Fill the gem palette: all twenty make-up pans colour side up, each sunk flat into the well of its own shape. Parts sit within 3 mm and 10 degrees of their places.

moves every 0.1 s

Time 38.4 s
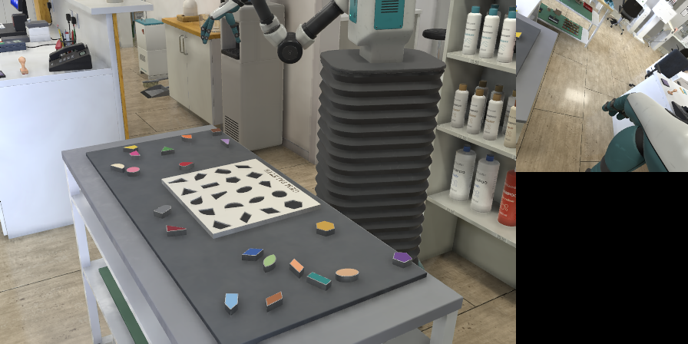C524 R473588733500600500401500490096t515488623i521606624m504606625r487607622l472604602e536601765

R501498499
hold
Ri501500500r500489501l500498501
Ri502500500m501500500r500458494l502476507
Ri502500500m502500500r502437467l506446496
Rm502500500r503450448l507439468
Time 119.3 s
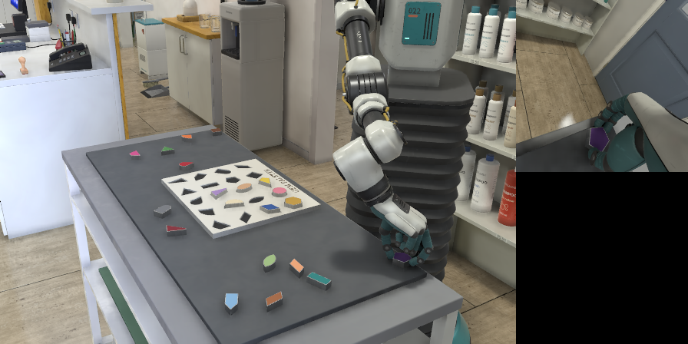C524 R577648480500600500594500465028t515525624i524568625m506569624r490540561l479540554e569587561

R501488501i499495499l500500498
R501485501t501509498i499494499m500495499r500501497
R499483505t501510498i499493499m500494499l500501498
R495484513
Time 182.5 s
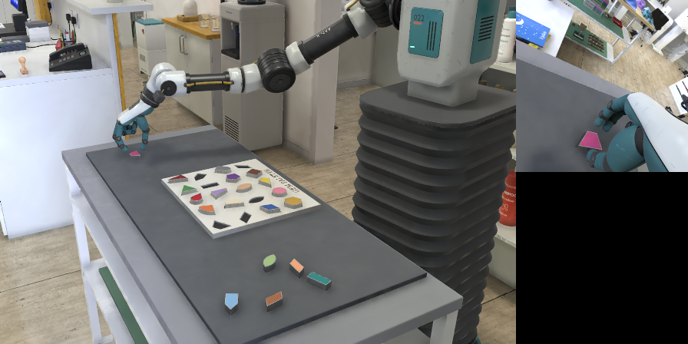C524 R414644617500600500401500484034t515522625i523571625m506572625r490540566l479539560e519589625

R502511499t500506500i500496500m500495500
R503509499
R502504499t500506500i500495500m500495500
R502501500t500505500i500495500m500495500
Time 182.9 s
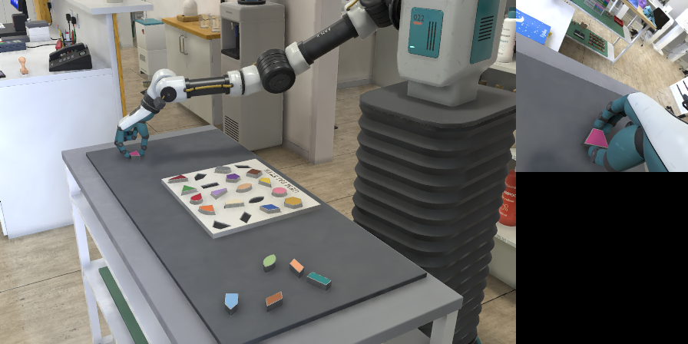C524 R415648617500600500401500484023t515528625i523567625m506567625r490540566l479539560e518589624

Ri500495500m500495500
Rt500503499i500499500m500499500
Rt500508497i500498499m500498498r500500498l500500498
Rt501512496i499496498m500496497r500500497l501500497
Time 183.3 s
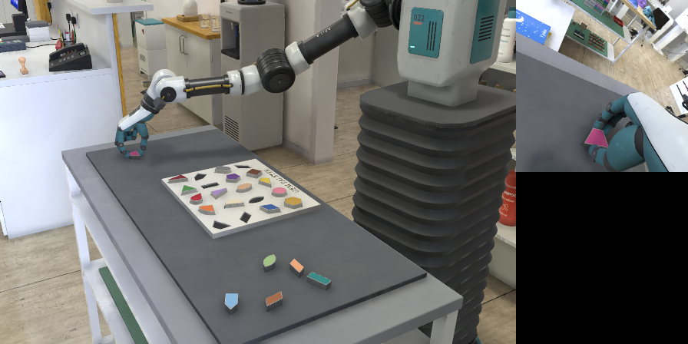C524 R414648617500600500401500484020t515530624i524565625m506565625r490541565l478539559e518589623

Rr500500497
Rt501511497i499495498m500495498r500500497l501501497
R502496500t501511497i499493499m500494499r500500497
R503492500501500501500t501512497r500500497l500500498
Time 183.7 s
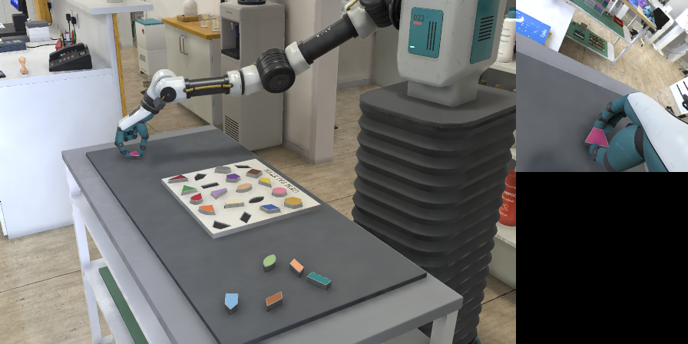C524 R414648617500600500401500484019t515531624i523565625m506565625r490540561l479540555e518589623

R503487500i499493498m500494498r500500497l500500498
R502483500
R505482499500498500500r500501497l500501498
R512483495500493500500
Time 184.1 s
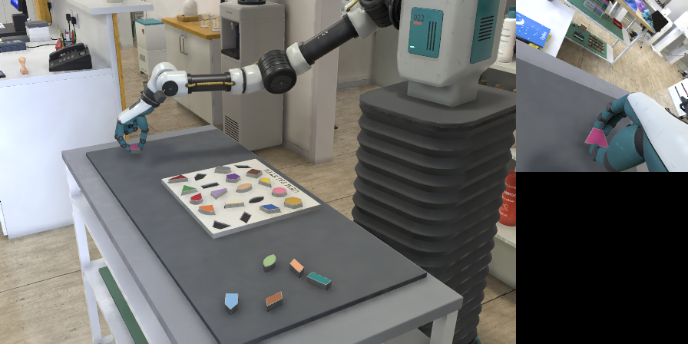C524 R415642617500600500402500482019t515531624i523565625m506564625r490541558l479541553e519590626

R524485491500486500500
R537488485499478500500t501513496r499501498l500501498
R545491482499474500500
R543492482500474499500
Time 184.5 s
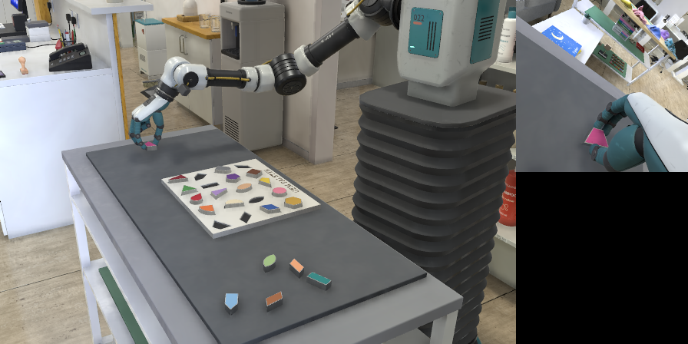C524 R429638611499600500411499454018t515531624i523565625m506564625r490542556l478542551e527596641

R535493485500478499500
R524495489500485499500
R515497493499491499500
R507497497
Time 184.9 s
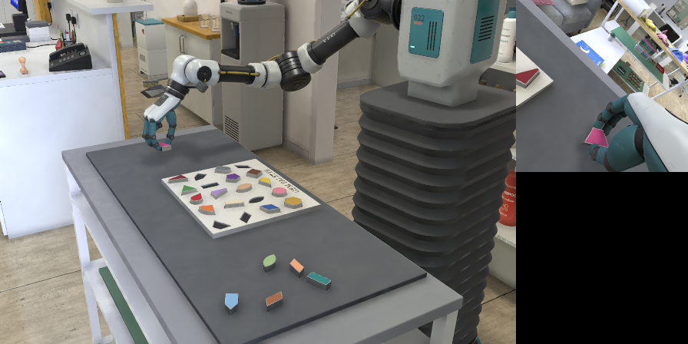C524 R438637607500600500421500438018t515531624i523565625m506564625r490542556l478542551e531596649

R503498499
hold
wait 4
R500498500
hold
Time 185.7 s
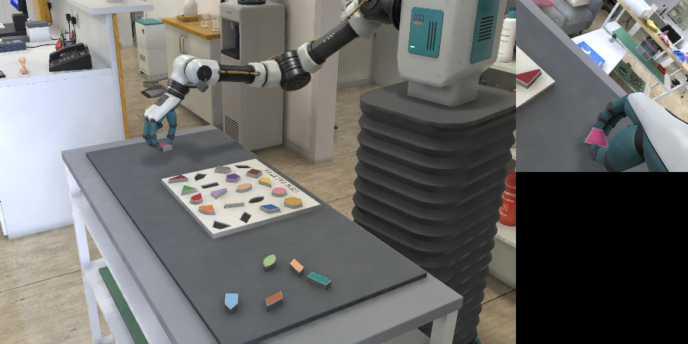C524 R438637607500600500421500438018t515531624i523565625m506564625r490542556l478542551e531595650

hold
hold
B500502500
B502507501
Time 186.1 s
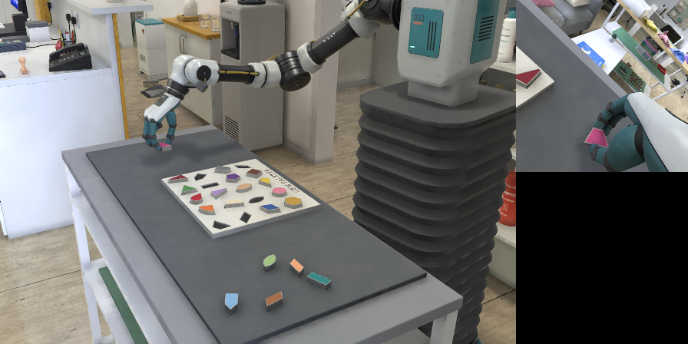C524 R438637607500600500421500438018t515531624i523565625m506564625r490542556l478542551e531595649

B504516502
B505527502
R503497496501500501500 B507536503
B509544504
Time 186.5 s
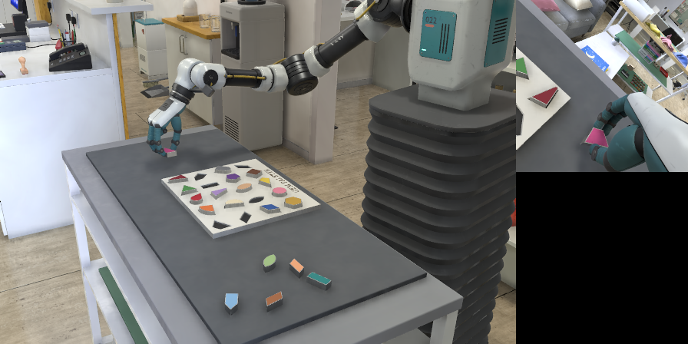C524 R444637594500600500422500437018t515531624i523565625m506564625r490542556l478542551e536596639

B510552505
B511557505
B512562505
B512564505
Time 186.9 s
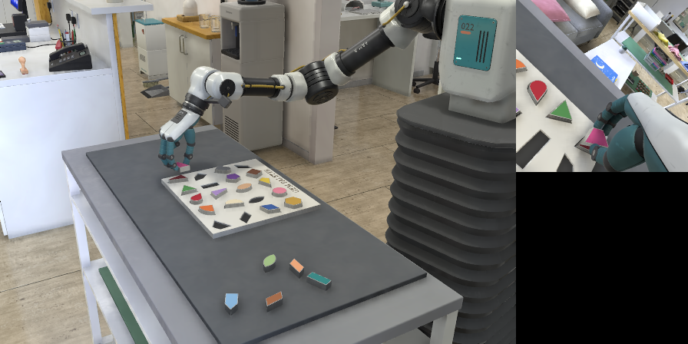C524 R456637568500600500423500436018t515531624i523565625m506564625r490542556l478542551e547596616

B513566506
B513566506
B513564506
B512562506
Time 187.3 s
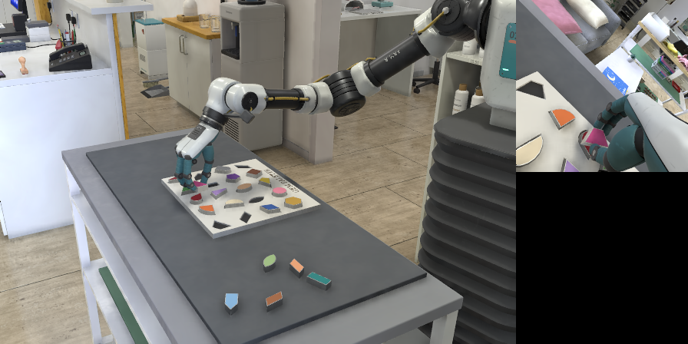C524 R470637539500600500424500435018t515531624i523565625m506564625r490542556l478542551e561596589

B511558505
B510552505
B509544504
B507536503
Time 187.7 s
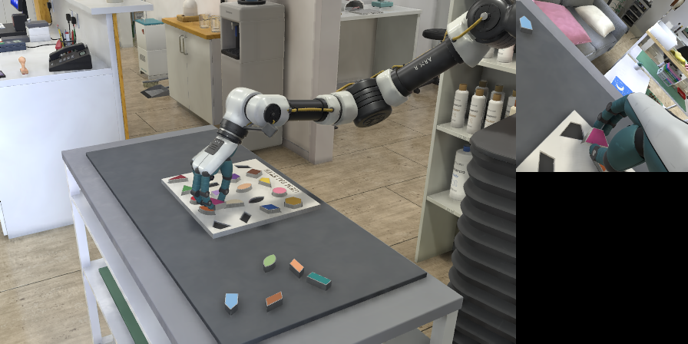C524 R482637517500600500425500434018t515531624i523565625m506564625r490542556l478542551e572595567

B505527502
B503517502
B502508501
hold
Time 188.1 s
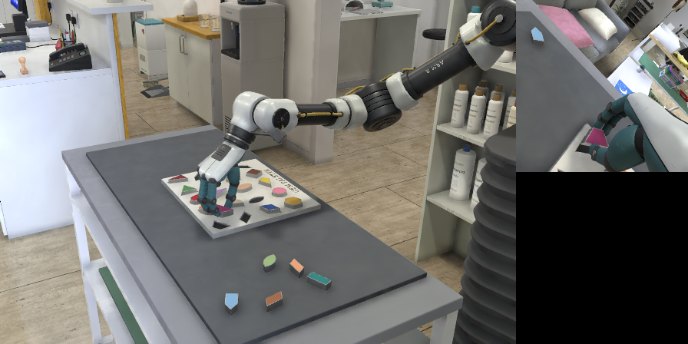C524 R485637511500600500425500434018t515531624i523565625m506564625r490542556l478542551e576595559

hold
hold
hold
hold
